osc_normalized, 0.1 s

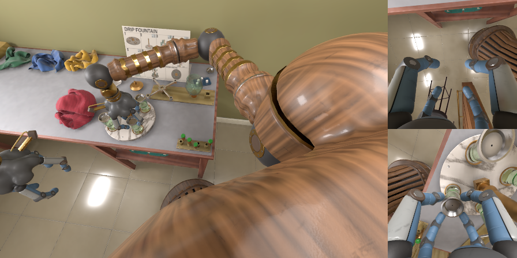R 585 18 976, -1 -1 -100, 54 -84 0, 60, tips 0 -40 179, 40 0 179, 0 40 180, -40 0 179. L 460 360 1049, 0 0 -100, 0 -100 0, 90, tips 0 55 179, 55 0 179, 0 -55 179, -55 0 179. Base. Camera 90 -33 1608, 39 -26 -88, -55 -83 0

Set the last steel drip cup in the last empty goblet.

[0.000, 0.000, 0.000, 0.000, 0.000, 0.000, 0.25, 0.000, 0.000, 0.000, -0.006, 0.000, 0.003, 0.000, 0.000, 0.000, 0.000, 0.000, 0.000, 0.000, 0.000, 0.000, 0.000, 0.000, 0.000, 0.08, 0.000, 0.000, 0.000, 0.000, 0.000, 0.000, 0.000, 0.000, 0.000, 0.000, 0.000, 0.000, 0.000, 0.000, 0.000]
